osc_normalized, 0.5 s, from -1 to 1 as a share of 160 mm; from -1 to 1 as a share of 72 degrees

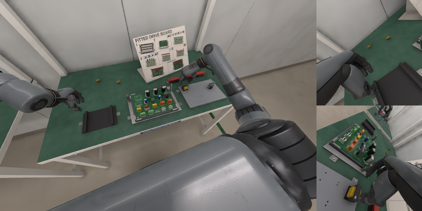R 545 -386 80, 17 -1 -98, 21 98 3, 28, tips 17 16 123, 26 77 125, 6 44 74, -13 40 67. L 527 229 150, 1 0 -100, -100 6 -1, 35, tips 17 -21 124, 26 -72 125, 6 -72 125, -13 -40 66. Base. Head -21 56. Camera 116 -26 578, 52 -20 -83, -36 -93 0

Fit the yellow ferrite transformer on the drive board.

[0.016, -0.072, -0.069, 0.000, 0.000, 0.000, 0.42, 0.000, 0.000, 0.000, 0.000, 0.000, 0.000, 0.000, 0.000, 0.000, 0.000, 0.000, 0.000, 0.000, 0.000, 0.000, 0.000, 0.000, 0.000, 0.28, 0.000, 0.000, 0.000, 0.000, 0.000, 0.000, 0.000, 0.000, 0.000, 0.000, 0.000, 0.000, 0.000, 0.000, 0.000, 0.000, 0.000]
